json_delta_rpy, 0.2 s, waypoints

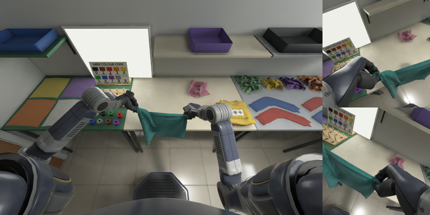R 428 -136 994, -8 26 -96, 100 0 -8, 0, tips 17 47 121, 21 59 126, 4 55 124, -13 53 122, -28 54 109. L 452 136 1044, -8 -34 -94, -100 -1 9, 0, tips 15 -48 121, 21 -61 126, 4 -59 124, -12 -54 122, -28 -57 109. Base. Head 0 55. Camera 105 1 1554, 57 0 -82, 0 -100 0

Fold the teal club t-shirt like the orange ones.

{"right": {"position": {"x": 0.2, "y": -0.2, "z": -38.2}, "rotation": {"roll": 0.9, "pitch": -0.1, "yaw": 0.0}, "thumb": {"thumb_x": 0.9, "thumb_y": 15.9, "thumb_z": -8.4}, "index": {"index_x": -1.1, "index_y": -16.8, "index_z": -6.5}, "middle": {"middle_x": 0.4, "middle_y": -3.5, "middle_z": -1.8}, "ring": {"ring_x": 0.0, "ring_y": 1.4, "ring_z": 0.0}, "little": {"little_x": 0.0, "little_y": -0.1, "little_z": 0.0}}, "left": {"position": {"x": -0.9, "y": 0.4, "z": -38.0}, "thumb": {"thumb_x": 3.1, "thumb_y": -16.6, "thumb_z": -8.4}, "index": {"index_x": -1.0, "index_y": 17.5, "index_z": -6.5}, "middle": {"middle_x": 0.3, "middle_y": 5.2, "middle_z": -2.3}, "ring": {"ring_x": 0.0, "ring_y": -0.8, "ring_z": 0.0}, "little": {"little_x": 0.1, "little_y": 0.0, "little_z": 0.0}}, "base": {"forward": -0.4, "left": 0.2, "turn_left": 0.0}, "head": {"pan": 0.0, "tilt": -0.6}}
